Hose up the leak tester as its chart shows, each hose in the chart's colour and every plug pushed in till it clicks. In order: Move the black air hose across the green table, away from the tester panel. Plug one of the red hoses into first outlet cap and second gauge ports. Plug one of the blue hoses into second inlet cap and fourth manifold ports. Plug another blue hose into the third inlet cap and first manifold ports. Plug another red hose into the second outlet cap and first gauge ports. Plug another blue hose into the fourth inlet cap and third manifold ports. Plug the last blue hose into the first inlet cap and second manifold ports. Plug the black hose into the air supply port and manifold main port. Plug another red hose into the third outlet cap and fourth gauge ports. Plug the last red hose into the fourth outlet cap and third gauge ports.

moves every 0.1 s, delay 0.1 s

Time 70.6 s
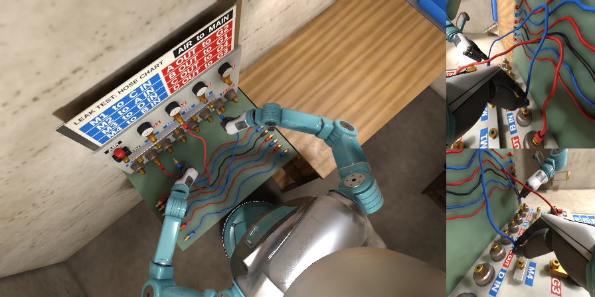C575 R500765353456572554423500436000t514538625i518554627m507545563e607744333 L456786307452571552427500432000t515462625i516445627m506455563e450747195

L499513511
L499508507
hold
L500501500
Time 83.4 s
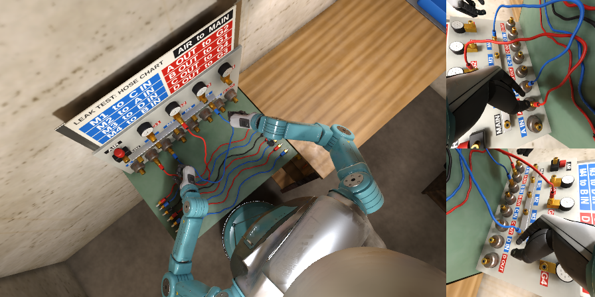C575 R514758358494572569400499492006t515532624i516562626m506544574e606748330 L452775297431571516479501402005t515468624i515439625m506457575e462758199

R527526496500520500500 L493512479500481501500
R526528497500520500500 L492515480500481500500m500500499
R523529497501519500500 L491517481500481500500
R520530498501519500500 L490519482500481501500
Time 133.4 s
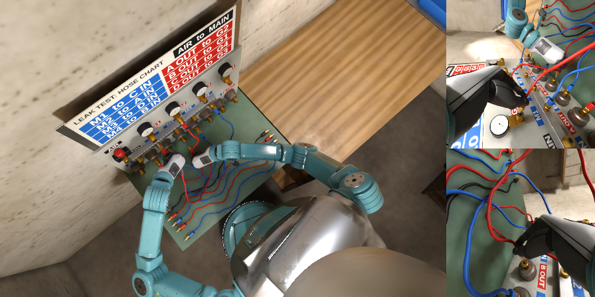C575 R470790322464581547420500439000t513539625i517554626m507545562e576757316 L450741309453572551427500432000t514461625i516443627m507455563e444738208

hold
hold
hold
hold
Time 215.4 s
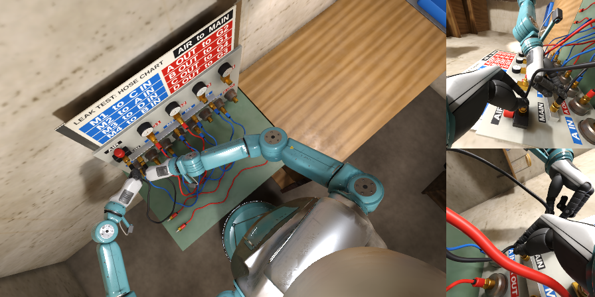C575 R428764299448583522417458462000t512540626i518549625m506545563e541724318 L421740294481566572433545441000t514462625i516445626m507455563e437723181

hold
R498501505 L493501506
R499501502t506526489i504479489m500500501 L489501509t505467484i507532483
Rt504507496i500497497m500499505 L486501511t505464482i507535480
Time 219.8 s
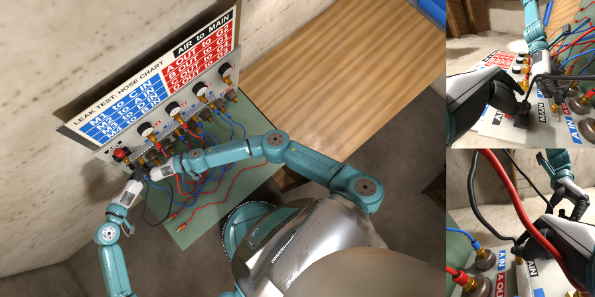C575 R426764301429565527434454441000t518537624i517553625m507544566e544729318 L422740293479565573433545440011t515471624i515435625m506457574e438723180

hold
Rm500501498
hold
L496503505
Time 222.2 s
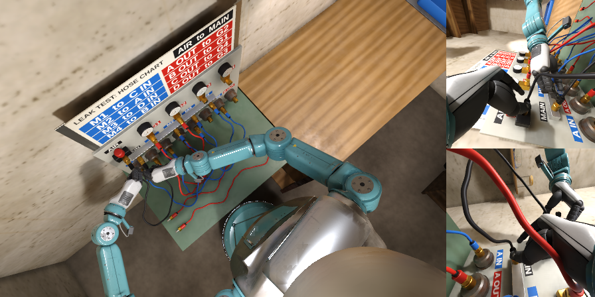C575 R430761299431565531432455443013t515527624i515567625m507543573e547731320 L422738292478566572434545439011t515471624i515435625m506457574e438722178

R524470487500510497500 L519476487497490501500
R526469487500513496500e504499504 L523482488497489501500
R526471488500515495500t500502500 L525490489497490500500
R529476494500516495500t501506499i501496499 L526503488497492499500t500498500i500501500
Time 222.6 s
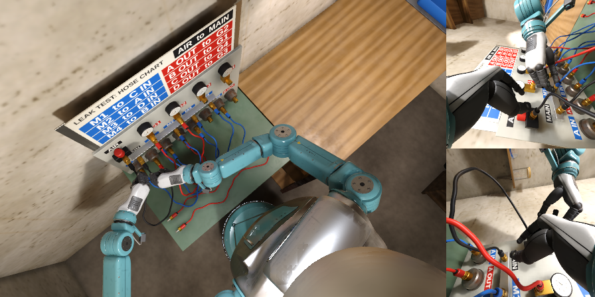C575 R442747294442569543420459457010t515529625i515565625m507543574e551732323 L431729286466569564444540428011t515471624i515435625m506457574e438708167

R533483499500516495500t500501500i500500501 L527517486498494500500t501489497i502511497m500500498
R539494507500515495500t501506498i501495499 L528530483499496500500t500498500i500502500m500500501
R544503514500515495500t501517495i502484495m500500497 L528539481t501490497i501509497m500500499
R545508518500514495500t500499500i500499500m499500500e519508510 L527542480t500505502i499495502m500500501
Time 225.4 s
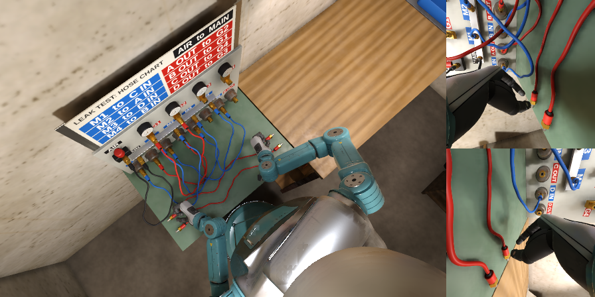C575 R546799344547571553429495570007t515531624i516562626m507543574e607750328 L451799259437572469551508415007t515469624i515438625m506456574e500769179

L498508510498493500500e493502521
R500501500 L500506507499496500500e495501513
hold
hold
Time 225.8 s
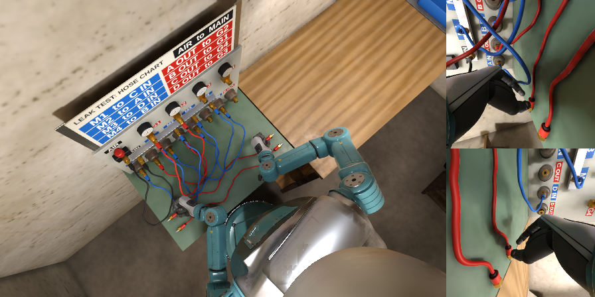C575 R546801344547571553429495570007t515531624i516562626m507543574e607750328 L451802262440570461559506420007t515469624i515438625m506456574e498771189

hold
hold
hold
L500500499
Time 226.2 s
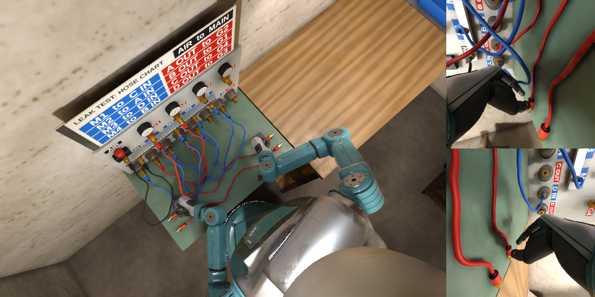C575 R546801344547571553429495570007t515531624i516562626m507543574e607750328 L451802262440570461559506420007t515469624i515438625m506456574e498771189

L501499497
L502498496
L502499498
hold
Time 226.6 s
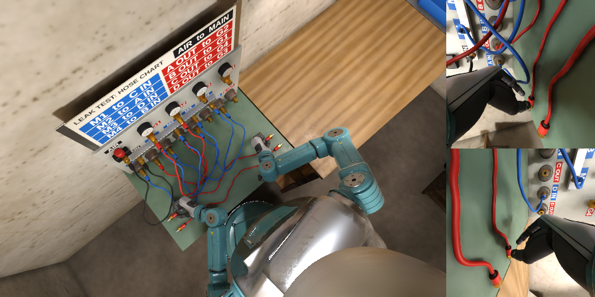C575 R546801344547571553429495570007t515531624i516562626m507543574e607750328 L451801261440571462559506420007t515469624i515438625m506456574e498771188

hold
L500500500
hold
R501502499 L500501501
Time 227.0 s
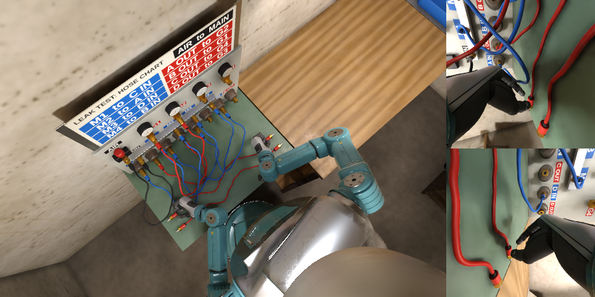C575 R546801344547571553429495570007t515531624i516562626m507543574e607750328 L452801261440570461559506420007t515469624i515438625m506456574e498771188

R501505499 L500502502
R501509499500499500500 L500507501500501500500
R501513499t500501500i500498500 L500512500t500498500i500501500
R500512500t500505500i500495500 L500512500t500494500i500504500
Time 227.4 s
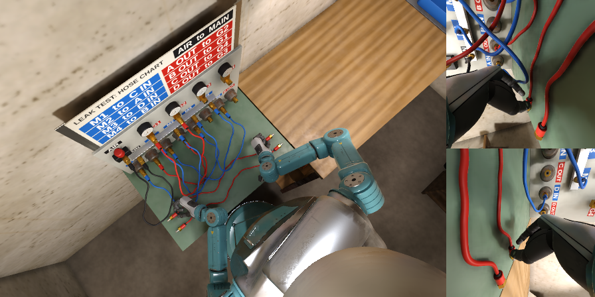C575 R547803344547571553429495570007t515531624i516562626m507543574e607750327 L451804262440570462559506419007t515469624i515438625m506456574e498771188

R500507500i500495500 L500507500
R500503500i500494500 L500503500t500495500i500505500
Rt501504500 Lt501494500i500505500
Rt502506498i501493497m500500499 Lt502494500i501505500
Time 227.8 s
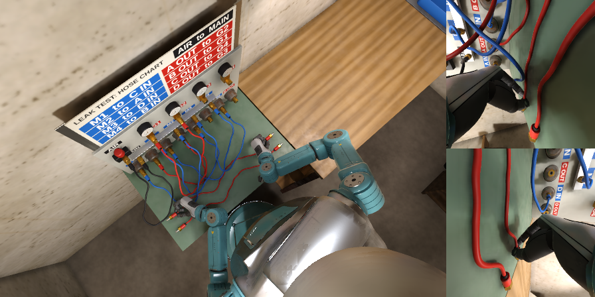C575 R547806344547571553429495570001t514534624i516558626m507543574e607751326 L452806262440570462558506419000t513464625i516442626m506456574e499771188

R500502500t503514495i503485494m500500497 Lt502496499
Rt504520492i504478490 Lt503486496i502514496m500500498
Rt503521492i504478491m500500497 Lt504478491i504522491m500500497
Rt503520492m500500497 Lt504474490i505525489m500500497
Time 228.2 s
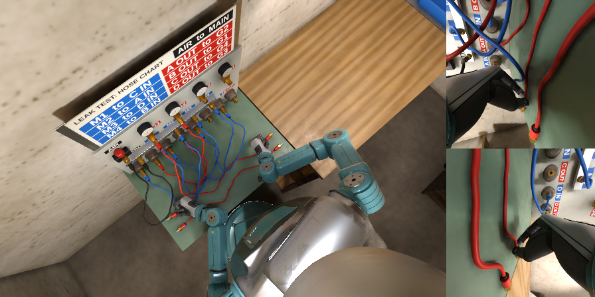C575 R546806344547571553429494570000t515537623i517556625m507543572e607751326 L452806262440570462558506419000t513462625i516444626m506456573e499771188

Rm500500497 Lt504475490m500500497
R501499499m500500497 L500498499m500500497
R501494499i504479490m500500497 L500494499m500500497
R500485500t503519493i504480491m500500497 L500485500t504480493i504520492m500500497
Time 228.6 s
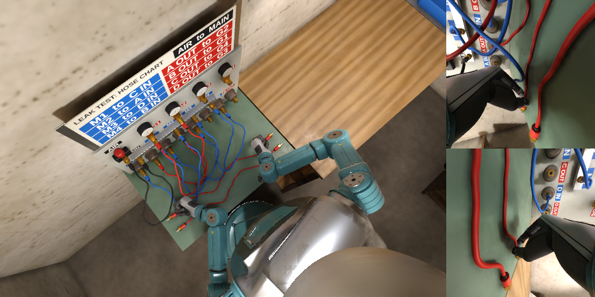C575 R547805344546571553428495570000t515537624i516555625m507544568e607751326 L452805262440570462558506419000t514462625i516444626m506456570e499771188

R500477500t502513496i502486495m500500497 L500477500t502487496i502513496m500500497
R500482500t502509498i502490497m500500497 L500482500m500500497
Rm500500497 Lm500500497
Rt502510497m500501498 L500499500m500500497
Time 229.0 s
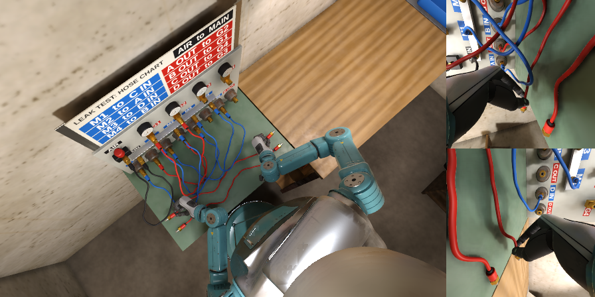C575 R547798344546571553428495570000t514536624i516555626m507544565e608750328 L452798262440571462558506419000t513462625i516444626m506456566e498771188

Rt502511497i502489496m500501498
hold
Lm500499499
Le490499501
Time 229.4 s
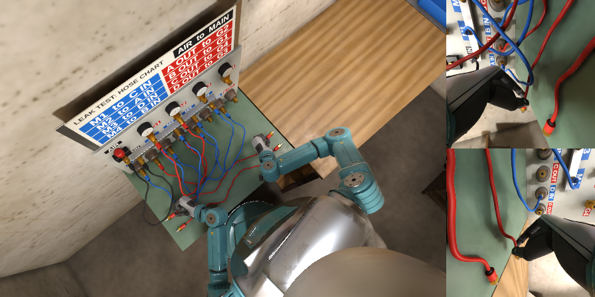C575 R547798344547571553428495570000t515537624i517556626m507545563e608750328 L452798262440570462558506419000t513462625i516444626m506456564e498771188

L500500501e473496501
Le460492502
Le457489504
Le458487507
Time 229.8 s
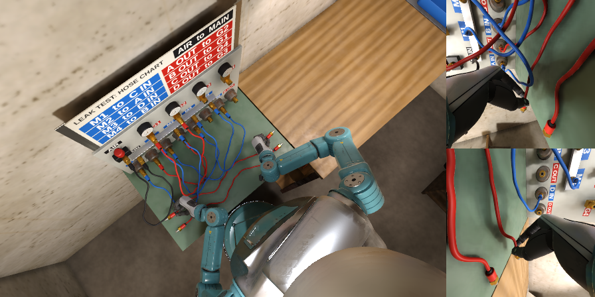C575 R546798344547571553428495570000t515537624i517556626m507545563e608750328 L452798262440570462558506419000t513462625i516444626m506455563e489769188

Lt503485495i503514495e460485509
Lt503482494i503517494e463484511
Lt503480493i503519492e466483513
Lt502485495i501514495m500500499e471483514
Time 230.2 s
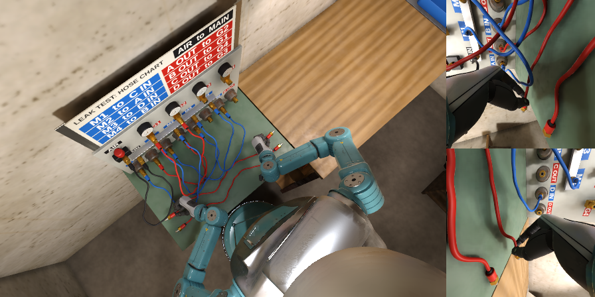C575 R546798344547571553428495570000t515537624i517556626m507545563e608750328 L452798262440570462558506419000t514462625i517445626m506455563e472763191

Li502513495
L500500499
Le498498501
L500500500
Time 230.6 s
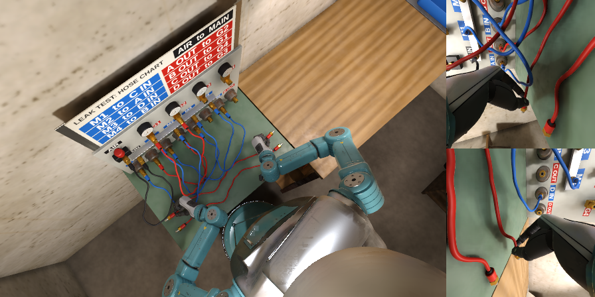C575 R547798344547571553428495570000t515537624i517556626m507545563e608750328 L452798262440570462559506419000t513462625i516444626m506455562e464759194

hold
R501498499 L500498499
R504494495500498500500 L503495494
R508490489500496500500 L506491488499501500500
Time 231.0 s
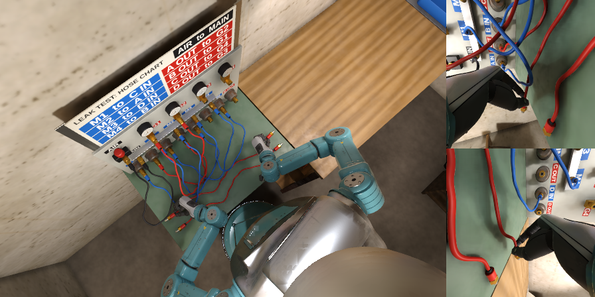C575 R547797343546571554428495569000t515537624i517556626m507545563e609749328 L452797261440571462558506419000t513462625i516444626m506455562e463758194

R513485482500493499500e513493504 L510486483499503500500
R515481479500490499500e516490505 L513483483499506500500
R513480480500488499500t501512496i501488495e518488505 L514482487498510500500
R508484484500485499500t502514495i502485494e518487505 L514483494498513500500
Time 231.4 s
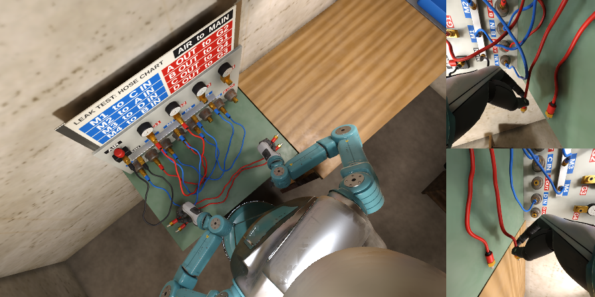C575 R552791336540571559420495560000t515537624i517556626m507545563e614747329 L456792255438570465553505415000t513462625i516444626m506455562e462757190

R501490492500483499500t501511497i501488496 L513486502498516501500
R494495499500482499500 L513488508497518501500
R490498503499482499500 L513489511497518500500
R489500504499481499500 L514489511497519500500
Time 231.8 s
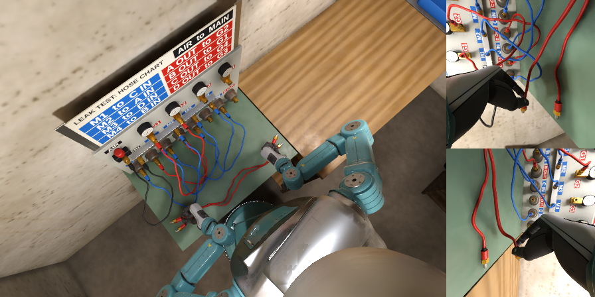C575 R551787334525570567408496538000t514537625i516556626m507545563e621741332 L462786257430569479531502405000t513462625i516444626m506455562e459754186

R489501505500481500500 L514489510497519500500
R489501505500481500500t502512496 L513489510497519500500
R489500505499480499500t502513496i502487495 L512489511497519500500e487488502
R489499506499480499500 L511490513497519500500
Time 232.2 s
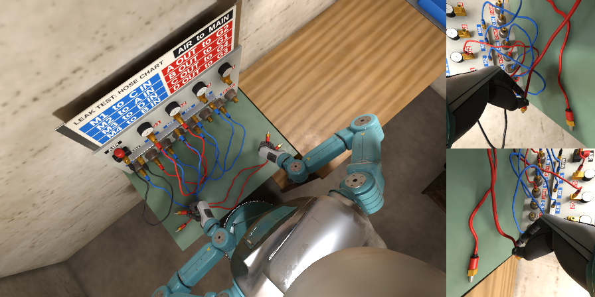C575 R545787336504570571400498507000t514537625i516556626m507545562e628731335 L468780263427568498499497400000t513462625i516444626m506455562e454749187

R489498507499481500500t502515495i503484494 L509491514497519500500
R490493508499481500500t502512496i502487496 L509492515497519500500
R492484510500481500500i502488496 L509492516498519500500
R495473514500482499500 L511491519498518499500
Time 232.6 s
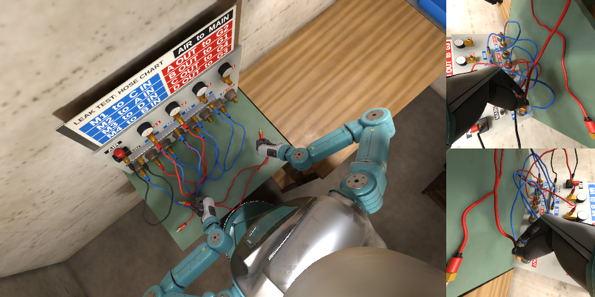C575 R540785339487571569402499482000t514537625i516555626m507545562e631724337 L472777269428568514475493404000t513462625i516444626m506455562e450745188

R498463517499482499500 L515490522498516499500
R499457519499483499500t502514496i502486495 L520488526498514500500
R498458519499484500500t502517494i503483493 L523487528498511500500e501502537
R495462520499486500500t503519493i504481492 L525487529499509500500e505503541
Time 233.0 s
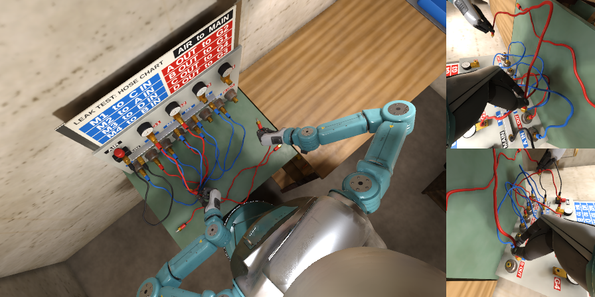C575 R538767347469572563411500455000t514537625i516555626m507545562e641706336 L480772281433569529452490413000t513462625i516444626m506455562e447743199

R489466521500487500500t503521492i504479491e500481503 L527486529499507500500e509503542
R485469521500488500500t503523491i504477490 L528485529499507500500
R481472522500490500500t503521492i504479491 L531483530499507500500
R477475523499492500500t503519493i503482492 L535481531499508499500
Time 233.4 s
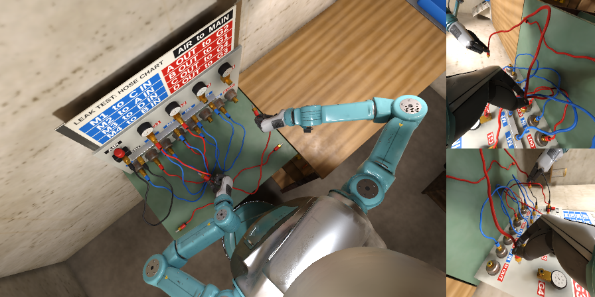C575 R532754356459571556419500441000t514537625i517554626m507545562e639700338 L492765295436569534443488418000t513462625i516444626m506455562e452744218

R476477522499494500500t502516494i502484493 L537480532499508499500
R477480519500497500500t502514495i501486495 L537481531499508500500
R480483516t501516494i499484493 L533486531499508500500
R484485514t503514496i502486495 L526496532499508500500
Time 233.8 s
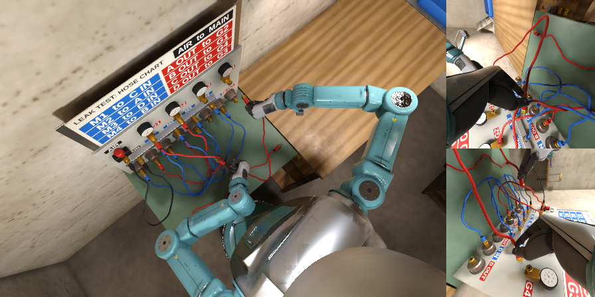C575 R522746363456572554423500436000t513537624i516554626m507545562e632698343 L505758307440570539435487425000t514462625i516444626m506455562e459743232

R488489511t503512497i502488496 L515510533500507500500
R491493507 L505523535500505499500
R495496504t503512496 L497532536500504499500t502487496i502513496m500500501
R498498502t503513496 L493537537500505500500t502486495i502514495
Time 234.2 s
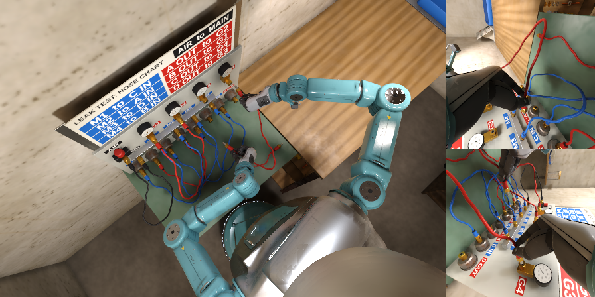C575 R518741367456572554423500437000t513537625i516554626m507545562e626697345 L511764322444571543429487431000t514462625i516444626m506455562e466741241

L491538536500505500500t503485495i503515495m500500502
L489537534500504500500t503483494i503516494
L487534530500503500500t503482494
R500500499500499500500 L485530526i502517493m500500501
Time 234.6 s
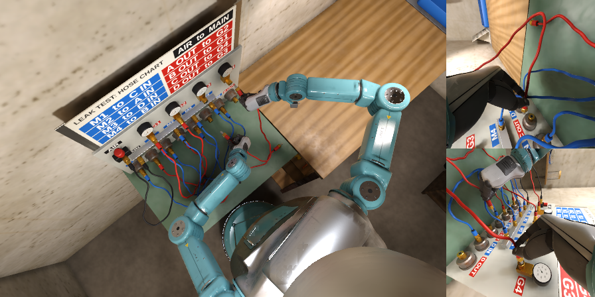C575 R517741367456572554423500437000t513537625i516554626m507545562e626697346 L507780337446571546425486435000t514462625i517445626m506455564e469742244

L483524521t503480493i503518493
L483518516t503479492i503519492
L486513511500501500500t503478492i503521491
L490508507t500484494i498515494m500500499
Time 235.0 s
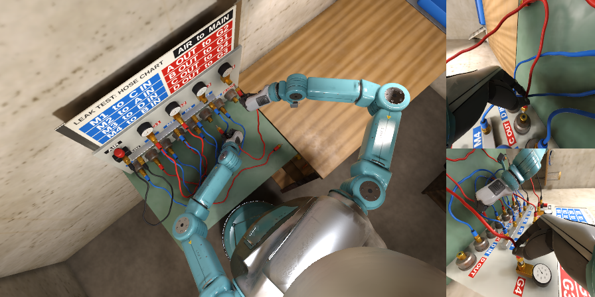C575 R517741367455572553423500436000t513537625i516554626m507545562e626697346 L500789346447571547425486436000t516462625i519445627m506455565e473742246

L494505504t501488496i499511496
Lt501490497i500510497m500501500
Lt502488496i502511496m500500501
Lt502487496i502513496
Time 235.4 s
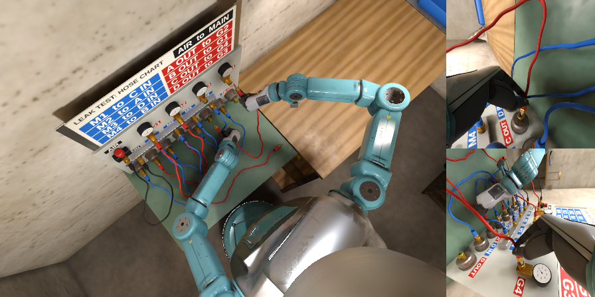C575 R517741367455572553423500436000t513537625i516554626m507545562e626697346 L498791347447571547424486436000t513462625i516444627m507456564e473741247

Lt502486496i502514495m500500499
hold
hold
hold
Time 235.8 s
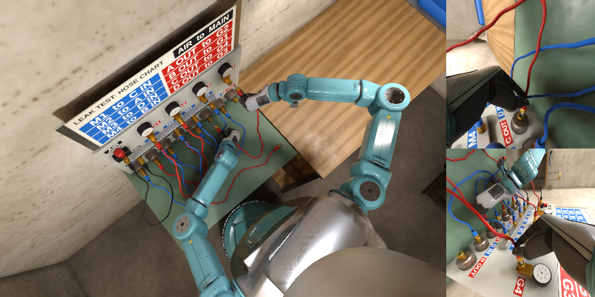C575 R517741367455572553423500436000t513537625i516554626m507545562e626697346 L498791347447571547424486436000t513462625i516444627m507456564e473741247

hold
R497502501e498496501 L500500503
R494504502 L500501505
R493504503 L499501506e501494507
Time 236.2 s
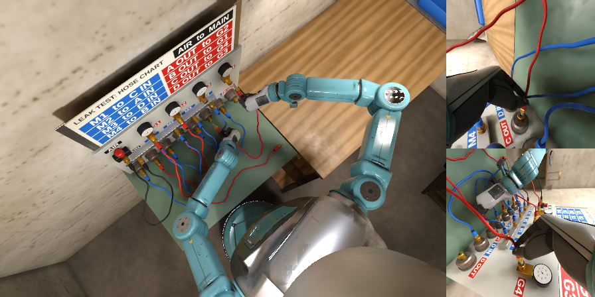C575 R517742367455572553423500436000t513537625i516554626m507545562e625697346 L498790348447571547424486436000t513462625i516444627m507456564e473741247

R494505503 L499501506e499492508
R495503503 L498500505e499492507
R497500503 L498499504m500499499e499493505
R498499503 L497499503e499495503
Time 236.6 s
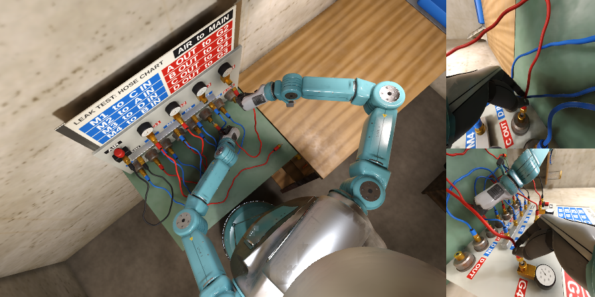C575 R514743369455572553423500436000t513537625i516554626m507545562e622697347 L497791350447571547424486436000t513462625i516444627m507456564e473738250

R498499503 L497500503e500497502
R499497503 L497500502
R501495503 L497499500
R502493503 L496497499
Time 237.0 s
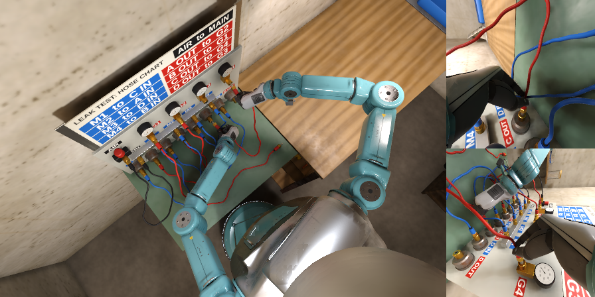C575 R514742370455572553423500436000t513537625i516554626m507545562e621697347 L496790351447571547424486436000t513462625i516444627m507455563e473736251

R502493503t503511497i502489496 L496497499
R501495503t502509497i501491497m500500502 L496498500t502490497i502511497m500501501
Rm500500503 L497499500m500501502
Rm500499504 Lm500501503
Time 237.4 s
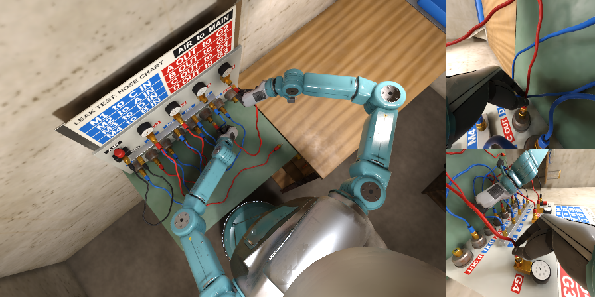C575 R514740371455572553423500436000t513537625i516554626m507545563e622696347 L495790350448571547424486437000t514462625i516444627m507455563e472736250

Rm500499503 Lt502489497m500501504
Rm500499503
R499500502m500500503 L497500502m500500503
R497500504 L496500503m500500502
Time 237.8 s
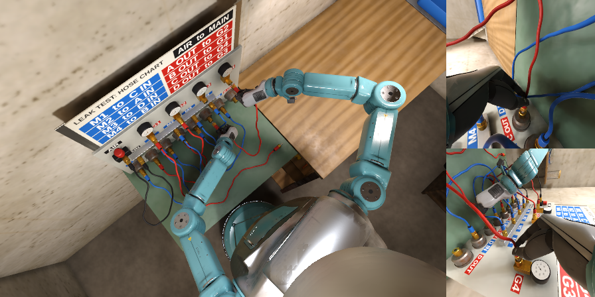C575 R514740371455572553423500436000t513536625i516554626m507543567e622696347 L495790350448571547424486437000t514462625i516444627m507456567e471736250

R496501505t503511497i502490497 L495500505i501511496m500500502
R495501507t503512496i502489496 L493500506
R494501508t502513496i502488496 L492500507
R493500508t501515496i502487495 L491500507t501487496i502513496
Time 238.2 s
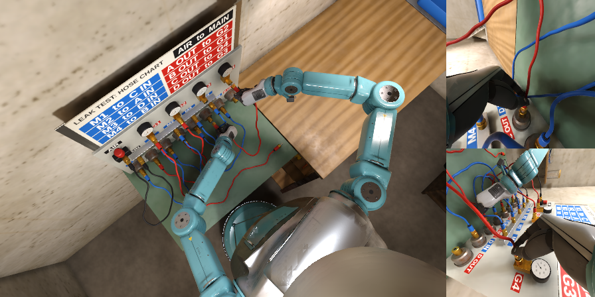C575 R514740372455572553423500436000t516536625i517554626m507544569e621696347 L494789351448571547424486437000t515462626i516443627m507456570e472736251

Ri502486495m500500499 Lt500486496i502515496
R497500505t501516495i503484494
Rt500517494 L495501503t500485495i503516495m500500499
Rt500518494i502482493m500500499 Lt499487496i502513496
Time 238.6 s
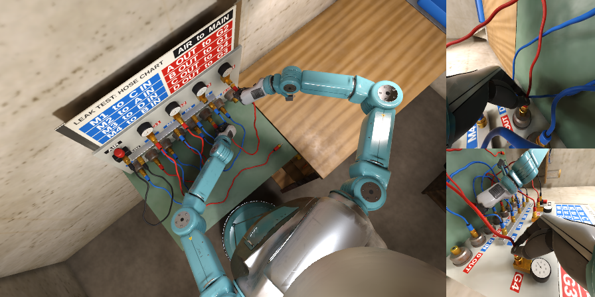C575 R513740373455572553423500436000t517537625i518555626m507544568e620697348 L493789352448571547424486437000t517462626i516445626m507456570e472735251

Rt500519493i501481492m500500499 Lt499488496i502510497
Rt500520493i501480492m500500498
Rt501521492i504479491
R498501504t501520493i503480492 L496502502t499489497m500500501
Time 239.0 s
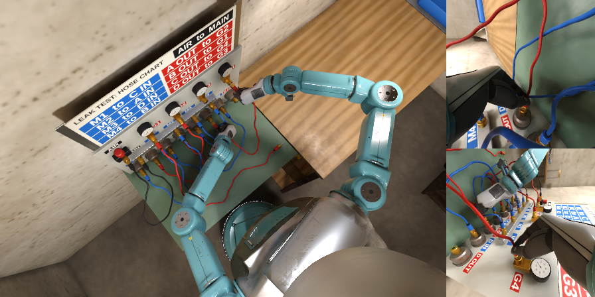C575 R513740373455572553423500436000t517538625i520555627m507544567e620697348 L493789352448571547424486437000t517462626i517446626m507456569e472735251

R500502501t498510496i497490495m500500502 L498501501t498496498i500503499m500500503
R500501500t500497499i499504499m500500506 L499500500t498505498i499494499m500500505
Rt500491499i499510499m500499507 Lt498509499i498488500
R500500500t500490499i499511499m499500506 L499501499500499500500t499510499i499488498
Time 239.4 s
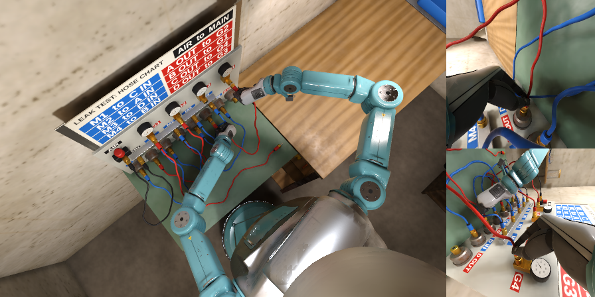C575 R513740373455572553423500436000t515537624i516556625m507544570e620697347 L493789352447571547424486436000t516463625i516444627m507457572e472735251

R502502498499499499500t500490500i499511500m499500502 L502503498499498499500i499489498
R504503496498498499500t500496500i499504500m500500501 L504504497t500503500i499493498
L503503499i499495499
Rt500501500i500499500
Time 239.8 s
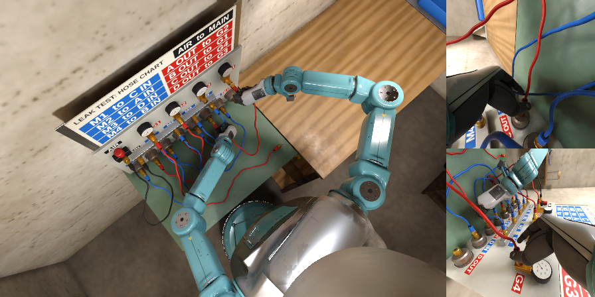C575 R514741372455573552424499435013t515527624i515567625m506543574e621697347 L494790351447572546425486435013t515472624i515432624m507456574e472736251

Li499499501
Li500500501
Li500501501
Li500502501
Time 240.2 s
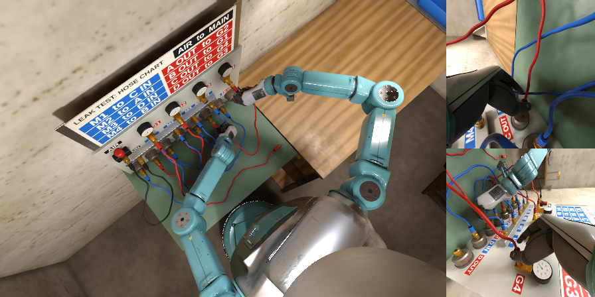C575 R514741372455573551424499435012t515528624i515566625m507543574e621697347 L494790351447572546425486435013t515472625i515431624m507456574e472736251

Li500502501
Ri500499500 Lt500498500i500499501
R499501501t500504500i500496500 Lt500495500i500504500
L500500501t500495500i500505500
